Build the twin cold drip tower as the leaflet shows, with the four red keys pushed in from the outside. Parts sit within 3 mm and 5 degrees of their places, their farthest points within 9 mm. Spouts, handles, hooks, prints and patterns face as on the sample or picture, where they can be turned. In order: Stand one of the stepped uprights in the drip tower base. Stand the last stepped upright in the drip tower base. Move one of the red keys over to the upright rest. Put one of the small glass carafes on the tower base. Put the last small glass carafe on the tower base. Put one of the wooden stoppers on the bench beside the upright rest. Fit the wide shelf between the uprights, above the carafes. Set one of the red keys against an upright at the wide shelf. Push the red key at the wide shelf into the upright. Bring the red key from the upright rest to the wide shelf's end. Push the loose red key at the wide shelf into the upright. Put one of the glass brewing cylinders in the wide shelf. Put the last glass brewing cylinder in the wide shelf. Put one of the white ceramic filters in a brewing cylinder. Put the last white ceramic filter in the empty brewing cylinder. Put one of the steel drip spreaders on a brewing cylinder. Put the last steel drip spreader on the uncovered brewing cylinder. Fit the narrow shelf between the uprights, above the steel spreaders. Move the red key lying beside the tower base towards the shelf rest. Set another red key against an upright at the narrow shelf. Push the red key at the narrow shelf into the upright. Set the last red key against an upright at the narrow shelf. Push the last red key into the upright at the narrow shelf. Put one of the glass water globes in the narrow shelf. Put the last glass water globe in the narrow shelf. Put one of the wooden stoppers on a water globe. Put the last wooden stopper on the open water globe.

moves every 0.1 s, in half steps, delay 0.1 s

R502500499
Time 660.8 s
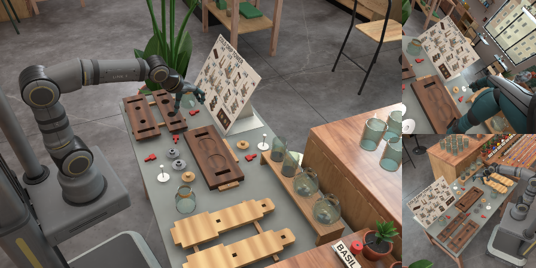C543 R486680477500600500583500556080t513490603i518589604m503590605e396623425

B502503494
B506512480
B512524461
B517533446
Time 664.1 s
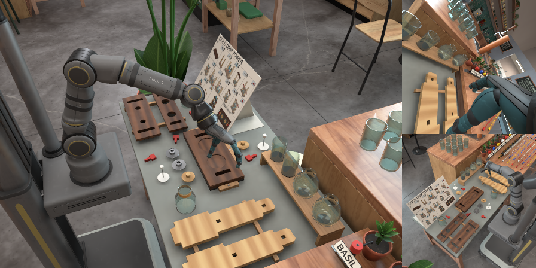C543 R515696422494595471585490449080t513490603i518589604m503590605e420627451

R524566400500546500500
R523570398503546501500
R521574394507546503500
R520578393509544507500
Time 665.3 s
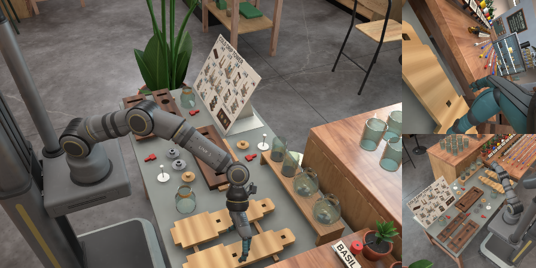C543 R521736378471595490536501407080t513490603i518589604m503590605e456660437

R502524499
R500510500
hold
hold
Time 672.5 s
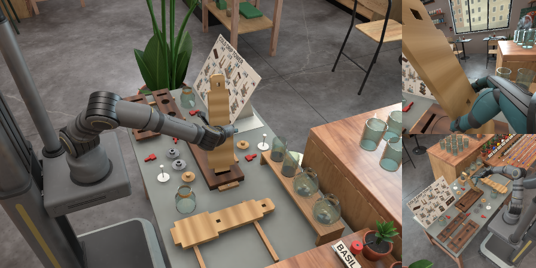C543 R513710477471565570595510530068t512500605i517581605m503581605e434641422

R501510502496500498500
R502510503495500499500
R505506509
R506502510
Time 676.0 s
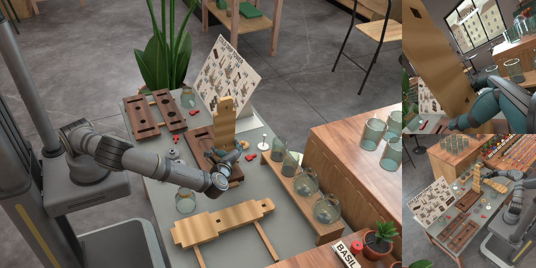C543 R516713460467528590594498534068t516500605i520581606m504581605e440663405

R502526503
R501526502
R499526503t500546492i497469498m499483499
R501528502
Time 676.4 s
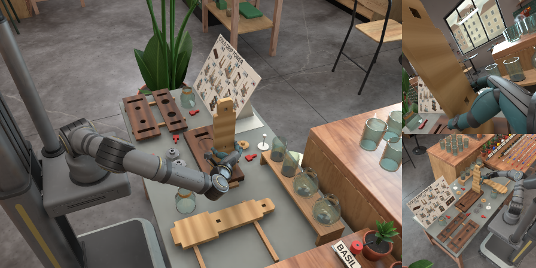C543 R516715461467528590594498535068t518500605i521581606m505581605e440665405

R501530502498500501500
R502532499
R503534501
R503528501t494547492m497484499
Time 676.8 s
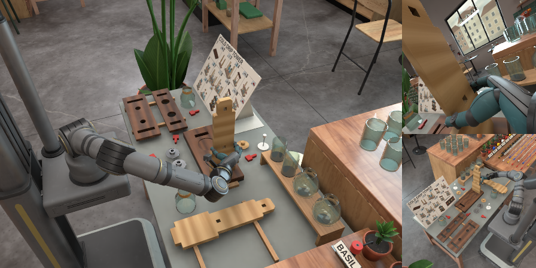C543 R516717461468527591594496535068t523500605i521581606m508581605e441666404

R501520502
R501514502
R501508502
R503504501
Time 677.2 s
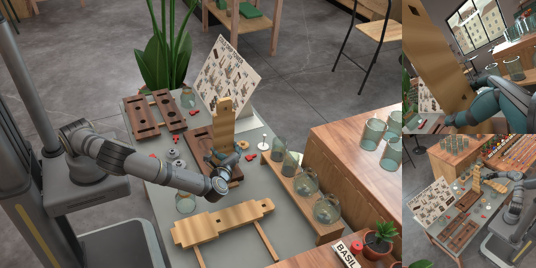C543 R516717461468528590594496535068t524500605i521581606m508581605e441667404

R503502501
R503498501
R501498502
hold
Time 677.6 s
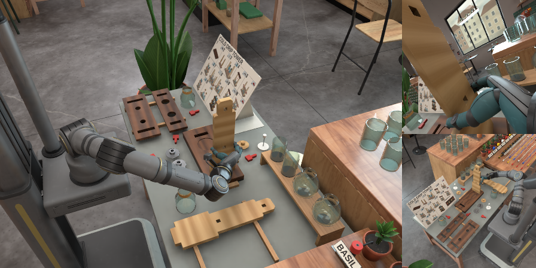C543 R516716461467528590594497535068t520499605i519581606m506581605e440666404

Rt499547491i499469498
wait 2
R501502502497500499500
hold
R500502504496498500500
R500502504496498500500
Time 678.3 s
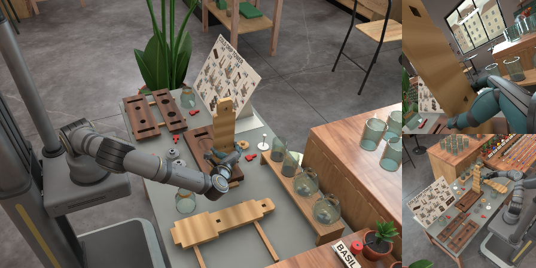C543 R516716461467529590594498535068t519500605i518581605m505581605e440665405

hold
Rt501546491
R499502503
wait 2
R500498500500500500500
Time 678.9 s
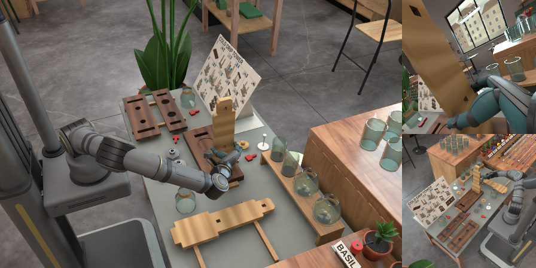C543 R515716461467530589593498536068t519500605i518581605m505581605e440664405

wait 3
R501500502t501540495i499473499m499486499
R501502502t500517500i500489501m500494500
R501502502498500501500t500499500i500501500m500501500
Rt500499500
Rt500499500i500502500m500502500
Rt500499500i500502500m500502500
R500502500t500497500i500504500m500505500
Rt497493499i500505499m499508500
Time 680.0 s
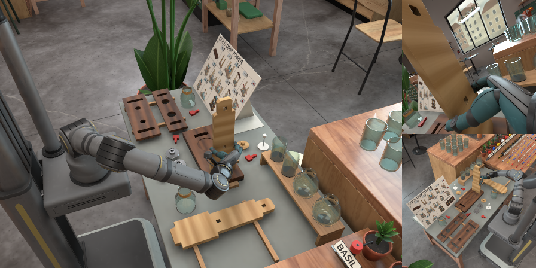C543 R516716461467530589593498536075t519496604i518585605m505583605e440664405

Rt495494499m498509500
Rm497507499
Rt496499500
Rm497502499
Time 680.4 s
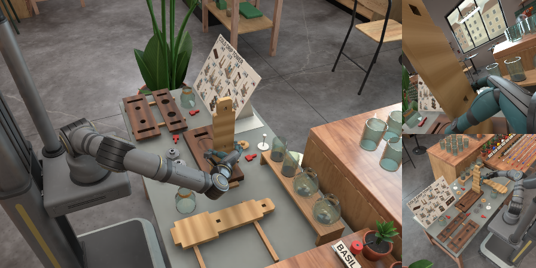C543 R515716461467530589593498536080t515490603i518589604m505591605e440664405

hold
Rm498498501
hold
R498498501m499496501
R498496501m500496501
Rm500495501
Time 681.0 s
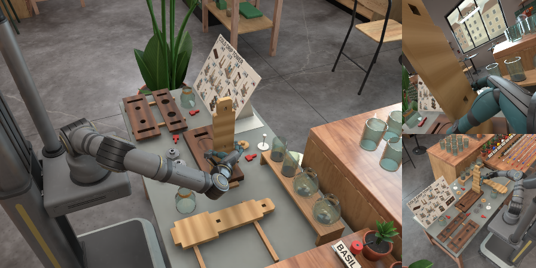C543 R516716461467530589593498536080t513490603i518589604m502594605e440664405

R500496500m500494501
Rm501494501
hold
R503496493m500497500
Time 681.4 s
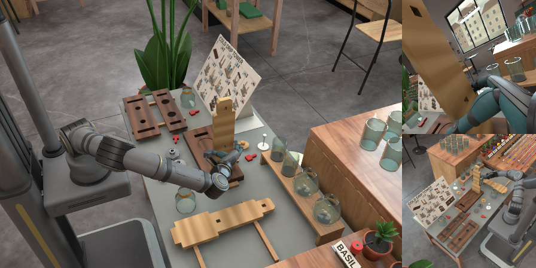C543 R515715461467530589593498536080t513490603i518589604m503590605e440664405

R507492484
R513486467497502502500
R518482452495504503500m500502500
R520482444487510505500
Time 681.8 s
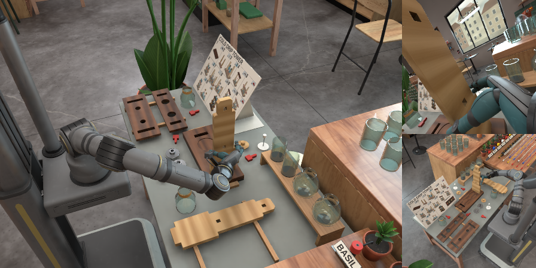C543 R517714458467531589594499535080t513490603i518589604m503587605e440663405

R516482444478516511500m500502500
R511486449470522513500
R506488452467526515500
R502492457467526515500
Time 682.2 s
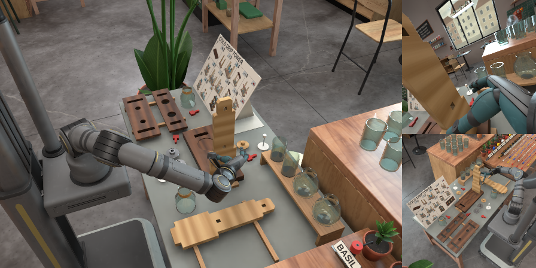C543 R519711448473540588596508526080t513490603i518589604m503589606e437656407

R499494456465528516500
R496498458465526516500
R496500458465526516500
R495502461465526516500
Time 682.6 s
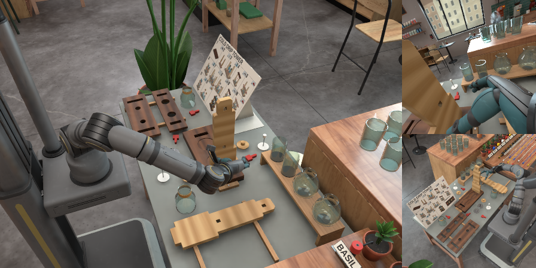C543 R519711440482555582598521507080t513490603i518589604m503589606e432646412

R494502462465526516500
R492502463464526514500
R491504466465526516500
R491506466465526516500
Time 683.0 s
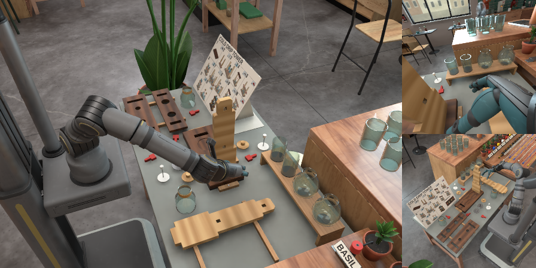C543 R518712433489569571595529487080t513490603i518589604m503589606e430639420

R492508467465526516500
R490508468464526514500
R490508468464526514500
R489510467465528516500
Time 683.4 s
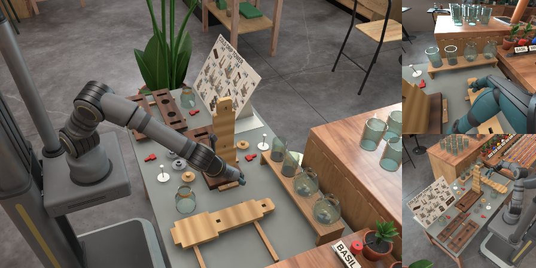C543 R517714427492582557588533466080t513490603i518589604m503589606e428634428

R490512468467528515500
R489514469465526516500
R490516471465526516500
R490518471465526516500
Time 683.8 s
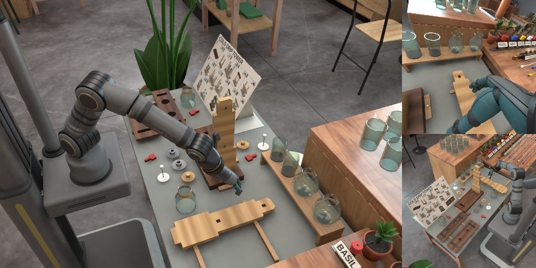C543 R515716421491591541578532446080t513490603i518589604m503589606e429633435

R490518471465526516500
R490520471465526516500
R491522473465526516500
R491526473465528516500
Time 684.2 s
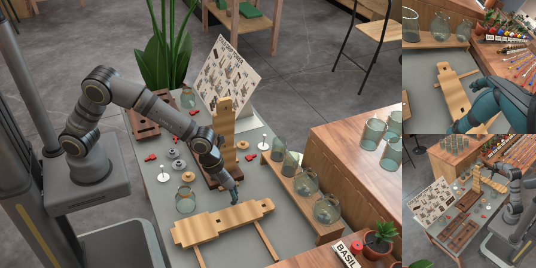C543 R513720416488596524565526429080t513490603i518589604m503589606e433634441

R490530476464528514500
R490534476464528514500
R492536479464526514500
R493540481467526515500
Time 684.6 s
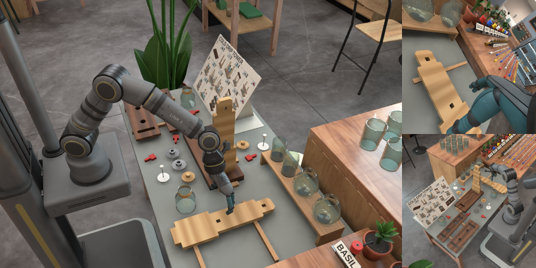C543 R511724411482598509553517417080t513490603i518589604m503589605e437636446

R495546484467526515500
R498554489472522512500
R499560494480514510500
R499556498487508505500
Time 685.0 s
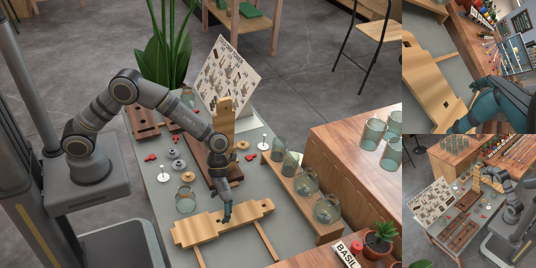C543 R510733408473596492537503407080t513490603i518589604m503589605e447646453

R499544498
R500526500
hold
hold
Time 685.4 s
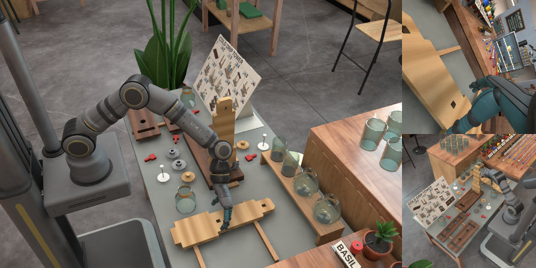C543 R510740407471595489535499406080t513490603i518589604m503589605e450649454

hold
hold
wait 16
R500510500
R501520502503500501500
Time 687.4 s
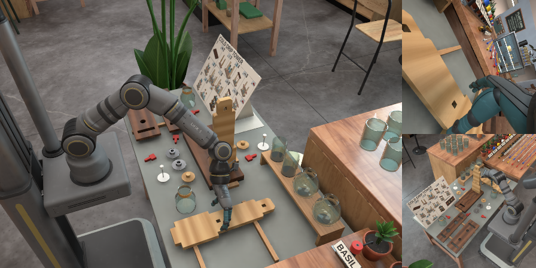C543 R510741407471595489535500406080t513490603i518589604m503589605e450650454

R499534503
R499540503
R498540501
R500532500
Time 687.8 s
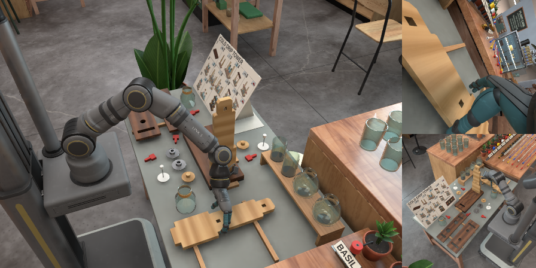C543 R509746408471595490535501406080t513490603i518589604m503589605e452652454

R500520500
hold
hold
R500500500t500507501i500494501m500498500
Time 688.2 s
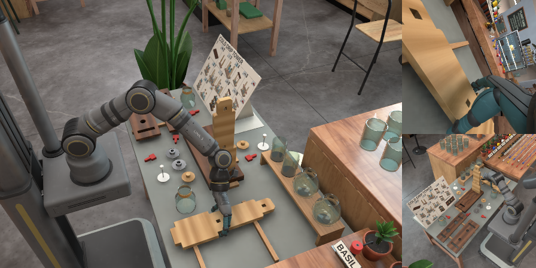C543 R509750408471595490535501406080t513490603i518589604m503589605e453654455

Rt500509501i500488501m500492500
Rt500508501i500490501m500489500
Rt500506500i500501500m500489500
Rt500510501i500495501m500501500
Rt501529500i500482501m500496500
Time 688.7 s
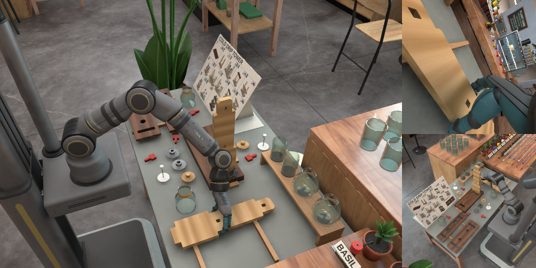C543 R509750408471595490535501406072t513497604i518582605m503581605e453654455

Rt502544495i499470499m501489500
Rt503547492i499468498m501485499
Rt503548490i499466497m500483499
hold
Rt503547490
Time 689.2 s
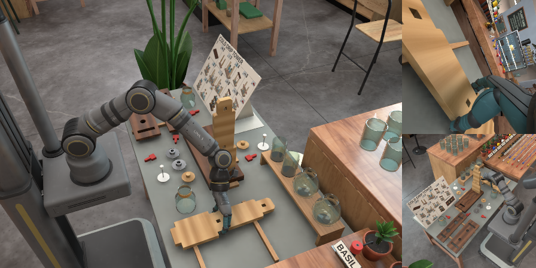C543 R509750408471595490535501406068t513500605i517581605m503582605e453654455

hold
R500498500
R500490500
R500476500
R500450500502496499500
R501424502505494497500e465450484
R501396509511488496500
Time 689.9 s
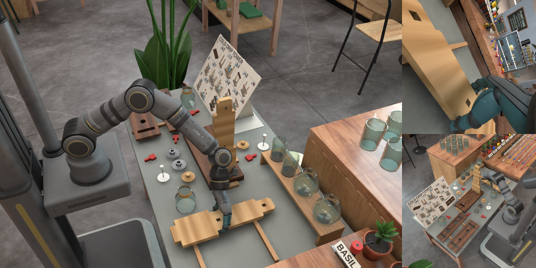C543 R509745408471595490536501407068t513500605i517581605m503582605e451650454

R501378513515486494500
R499366522518482494500
R500364528518482494500
R500366535520480495500
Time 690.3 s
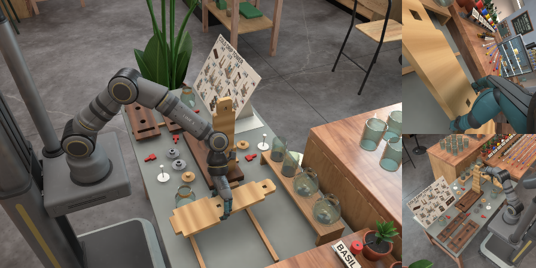C543 R510728410475597495542506410068t513500605i517581605m503582605e442640451

R500368539522480494500
R501370544522480494500
R500370547524480493500
R500374551524480493500
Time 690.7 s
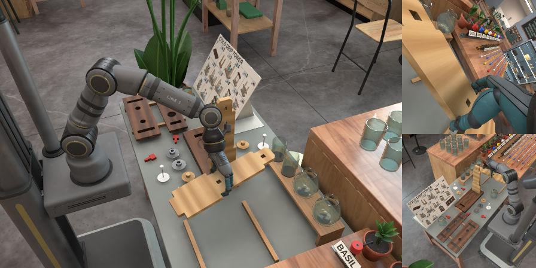C543 R510705417479598504553515417068t513500605i517581605m503582605e430632448

R498376555524480493500
R499378561524480493500
R500378566525478492500
R499382568525478492500
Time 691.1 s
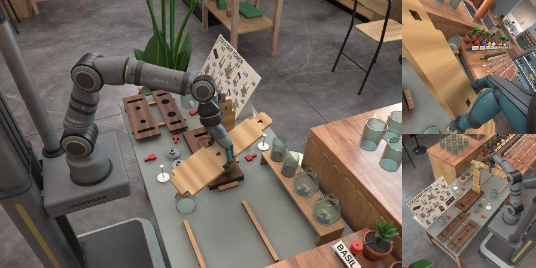C543 R510682428482597517565524428068t513500605i517581605m503582605e421627448

R498384571525478492500
R497388574525478492500
R498392578527476491500
R496396584526476489500
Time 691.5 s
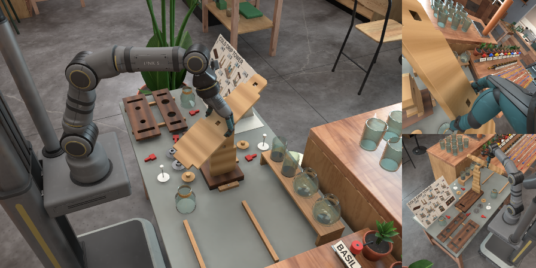C543 R509664439484595527574530439068t513500605i517581605m503582605e419627448

R495400589526476489500
R494406595526476489500
R492412600526476489500
R491422606526474489500
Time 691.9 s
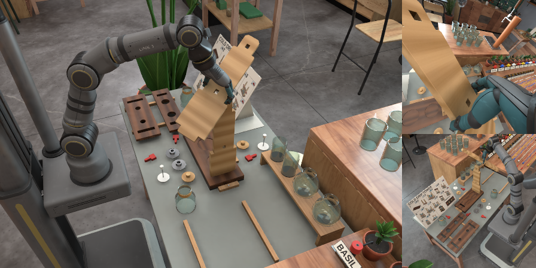C543 R508647454485591539583533456068t513500605i517581605m503582605e420627448

R490430611526474489500
R486446618526474489500
R485460623525474487500
R480482626525474487500
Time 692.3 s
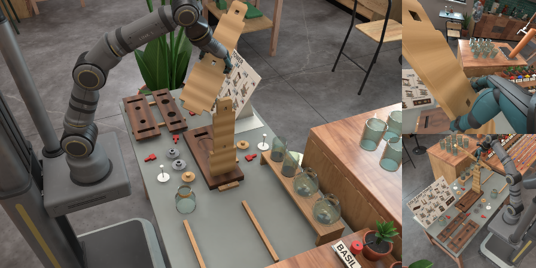C543 R507635473484585550591532474068t513500605i517581605m503582605e422628450

R478502627525474487500
R476528624523474488500
R475550618523474488500
R476572608523474488500
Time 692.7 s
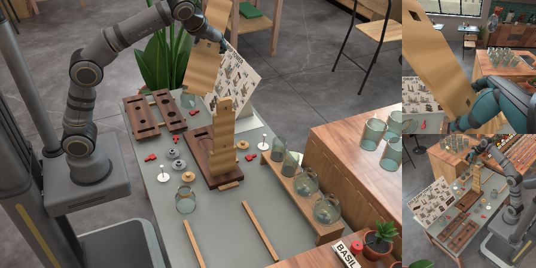C543 R502635498481578560596527495068t513500605i517581605m503582605e416626452

R476588596523474488500
R479600582521476488500
R479610573519476489500
R481618562519478489500
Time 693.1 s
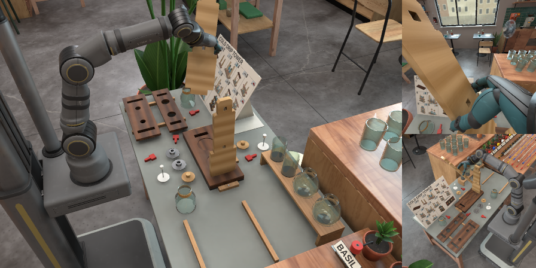C543 R499647514477572566597521512068t512500605i517581605m503582605e411625452

R482624555518478491500
R484628544516482492500
R486630539510484494500
R486632532507490496500
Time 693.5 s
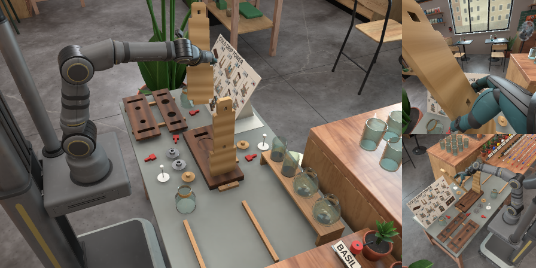C543 R495670526471565570595512527068t512500605i517581605m503582605e413625453

R487632529502494496500
R489630521
R490624515
R495608508
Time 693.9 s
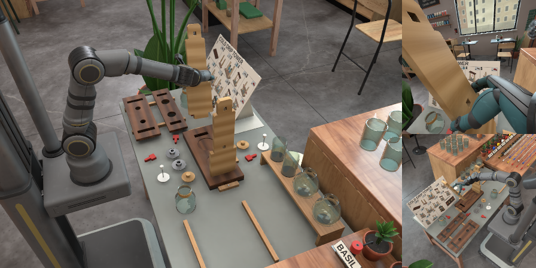C543 R493690530470565570595510531068t512500605i517581605m503582605e419627455

R497588502
R500562500
R499542498
hold
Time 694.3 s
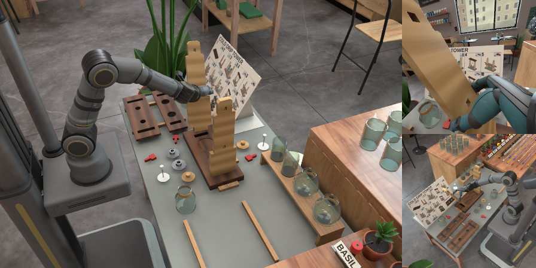C543 R492708532470565570595510531068t512500605i517581605m503582605e428631456

R499508498
hold
hold
hold
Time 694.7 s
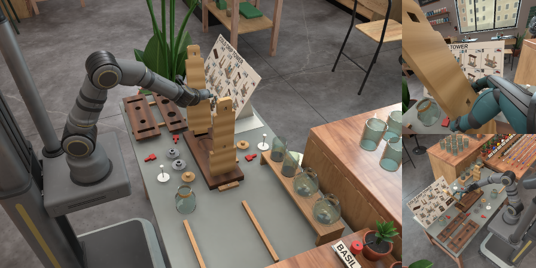C543 R492710532470565570595510531068t512500605i517581605m503582605e428631456

R501502497
R501508497501500502500
R502512499e513506495
R505510504
R507504508
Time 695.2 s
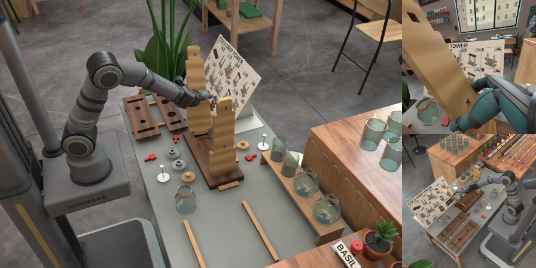C543 R492711532470564570595510531068t512500605i517581605m503582605e430632455

R506500510
R506498506503502501500
R506496499505502501500
R507496484514500503500
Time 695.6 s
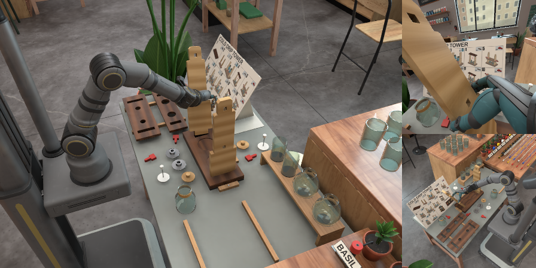C543 R493712533470564571595510531068t512500605i517581605m502582605e432633455

R508494470521498504500
R509494460528498504500
R511492456531498505500
R508494455534498506500
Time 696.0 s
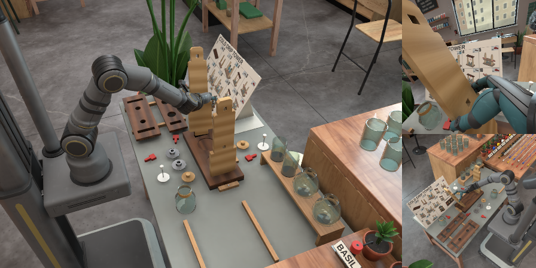C543 R494711530468556576594509532068t513500605i517581605m502582605e433634453

R509494457531498505500
R506498459528498504500
R503502463524498502500
R500504465522500501500
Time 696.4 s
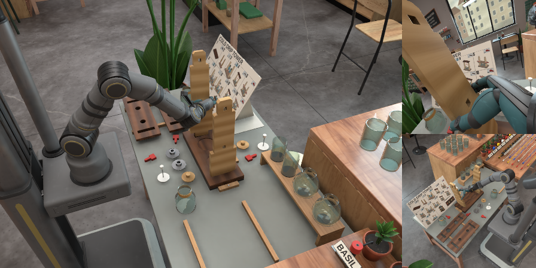C543 R495710522466539586594506535068t513500605i516581605m502582605e438637448

R501506467521500499500
R500508472517500501500
R501506478514500501500
R500506488
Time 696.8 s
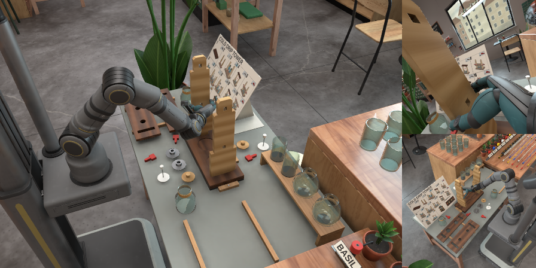C543 R495710517466528590594502535068t514500605i517581605m503582605e441639445

Rt501546490i500466497
hold
hold
R499504498500498500500
R500506496503498498500
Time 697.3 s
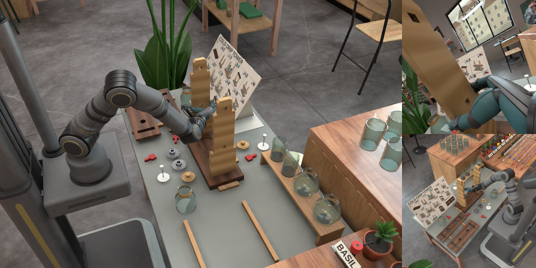C543 R495710515466526590594501535068t514500605i518581605m503582606e441640444

R499508494
R500514496503498498500
R499516498
R500520500t498546490
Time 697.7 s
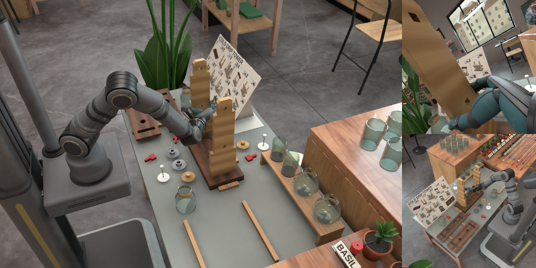C543 R495711515466524591593498536068t516500605i519581605m504582606e443641444

R500522500
R501526502
R501526502
R499526503
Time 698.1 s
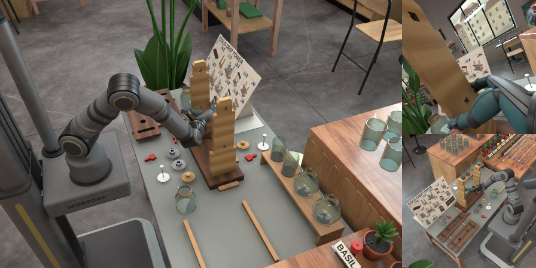C543 R495713514465524591593498536068t517500605i520581605m504581606e444643444

R499524503t495546490m500484499
R501526502
R501526502
R501526502
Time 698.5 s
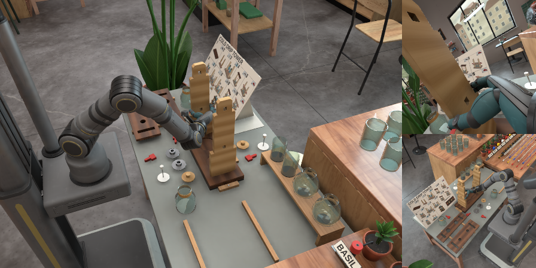C543 R495715515465524591593498536068t517500605i520581605m505581606e445644443

R500526500t499547490m499485499
R500530500
R500532500
R500532500
